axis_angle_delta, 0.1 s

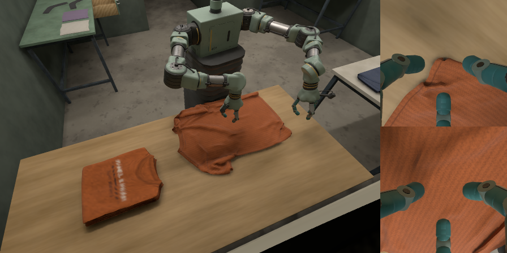R 475 -140 122, 3 4 -100, -98 22 -2, 48, tips 0 -32 146, 27 16 146, -28 16 146. L 670 176 168, 33 5 -94, 83 -50 26, 48, tips 0 32 147, 27 -16 146, -28 -16 146. Base. Camera 970 -626 893, -55 26 -79, 45 89 -2

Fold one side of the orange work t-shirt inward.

right position: 4.1 -2.9 -0.1; rotation: -0.44 -0.73 0.52 2.9; gripper: 4.7; thumb: 0.0 0.0 0.0; index: 0.0 0.0 0.0; middle: 0.0 0.0 0.0
left position: -0.1 -0.3 -1.0; rotation: -0.49 0.79 -0.38 4.0; gripper: 4.8; thumb: 0.0 0.0 0.0; index: 0.1 0.0 0.0; middle: 0.0 0.0 0.0
base: 0.0 0.0 0.0
